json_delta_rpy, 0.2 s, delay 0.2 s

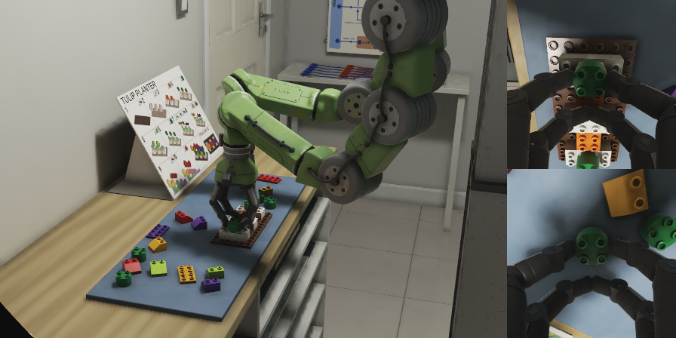R 506 -226 47, 0 0 -100, -63 78 0, 25, tips 19 -19 146, 18 21 146, -18 5 141, -18 -5 140. L 432 30 58, 0 1 -100, 100 1 0, 24, tips 18 19 146, 18 -22 147, -18 -6 143, -18 4 143. Base. Camera -14 1462 724, 26 -90 -34, -96 -28 1

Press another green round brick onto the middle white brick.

{"right": {"position": {"x": 0.2, "y": 0.0, "z": 0.4}, "grip": 0.08}, "left": {"position": {"x": -0.1, "y": 0.2, "z": -0.4}, "grip": 0.08}}
